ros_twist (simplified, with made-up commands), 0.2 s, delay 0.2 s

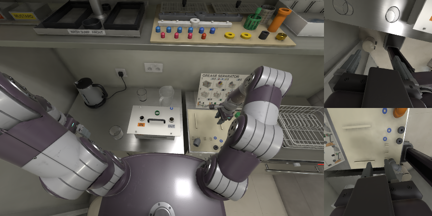R 412 -353 184, -1 1 -100, -100 -10 1, 36. L 219 399 358, 1 0 -100, 0 -100 0, 94. Base. Camera 13 2 904, 55 2 -83, 3 -100 0

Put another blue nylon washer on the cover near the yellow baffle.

right_twist: {linear: {x: -0.023, y: -0.070, z: -0.020}, angular: {x: 0.00, y: 0.00, z: -0.73}}
right_gripper: {position: 0.036}
left_twist: {linear: {x: 0.000, y: -0.002, z: 0.001}, angular: {x: 0.00, y: 0.00, z: 0.00}}
left_gripper: {position: 0.094}
cmd_vel: {linear: {x: 0.000, y: 0.000}, angular: {z: 0.00}}
